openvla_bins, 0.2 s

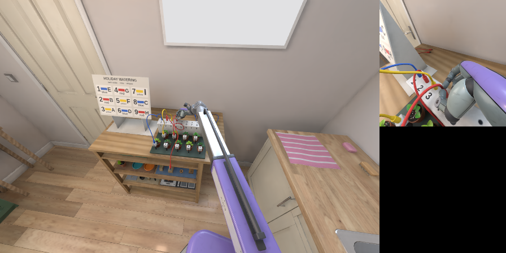R -107 -59 1000, -67 70 24, -29 -55 79, 0, tips 18 38 103, 19 55 103, 6 34 82, -8 30 74, -17 31 65. Base. Head 18 43. Camera 1686, 0 -74 -68

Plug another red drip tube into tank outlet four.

128 131 131 128 128 128 0 128 127 129 128 129 129 128 128 127 128 128 127 128 128 127 128 128 128 128 128
